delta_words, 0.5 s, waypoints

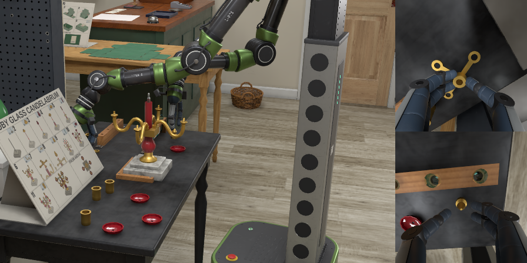R -66 692 2153, 0 100 0, 21 0 98, 34, tips 0 -26 146, 12 25 147, -12 25 147. L -382 721 1945, 0 100 0, -84 0 -54, 15, tips 0 16 144, 12 -16 146, -12 -16 147. Base. Camera 1491, 1 32 95, 100 -3 0

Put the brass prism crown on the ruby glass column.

R right 0 close 1t500500500i500500500m500500500 L right 36 up 101 near 43 ccw 7 tipleft 1 close 15t500484493i500512495m500515494 B500500500
